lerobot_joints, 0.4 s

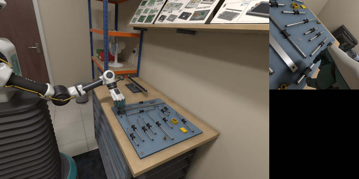R joints 46 -16 63 -49 -97 71, 602 -193 64, 0 0 -100, 31 -95 0, 27, tips 15 18 124, 15 76 125, 6 44 74, -10 40 66, -21 39 59. Torso joints 329. Base. Camera 336 -860 542, 44 79 -42, 89 -45 9
{"j1.pos": 46.2, "j2.pos": -15.8, "j3.pos": 63.1, "j4.pos": -48.9, "j5.pos": -97.4, "j6.pos": 71.3, "grip.pos": 28, "thumb_x.pos": 14.9, "thumb_y.pos": 17.6, "thumb_z.pos": 124.3, "index_x.pos": 14.9, "index_y.pos": 76.0, "index_z.pos": 125.0, "middle_x.pos": 6.1, "middle_y.pos": 43.5, "middle_z.pos": 74.4, "ring_x.pos": -9.7, "ring_y.pos": 40.2, "ring_z.pos": 66.4, "little_x.pos": -21.2, "little_y.pos": 39.1, "little_z.pos": 59.4, "t1.pos": 329.3, "forward.pos": 0.0, "left.pos": 0.0, "turn_left.pos": 0.0}

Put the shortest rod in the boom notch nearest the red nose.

{"j1.pos": 44.3, "j2.pos": -15.6, "j3.pos": 64.7, "j4.pos": -48.0, "j5.pos": -94.6, "j6.pos": 67.9, "grip.pos": 28, "thumb_x.pos": 14.5, "thumb_y.pos": 17.6, "thumb_z.pos": 124.3, "index_x.pos": 14.7, "index_y.pos": 76.0, "index_z.pos": 124.9, "middle_x.pos": 6.5, "middle_y.pos": 43.5, "middle_z.pos": 74.4, "ring_x.pos": -9.8, "ring_y.pos": 40.5, "ring_z.pos": 66.3, "little_x.pos": -20.7, "little_y.pos": 39.1, "little_z.pos": 59.4, "t1.pos": 329.3, "forward.pos": 0.1, "left.pos": -0.1, "turn_left.pos": 0.0}
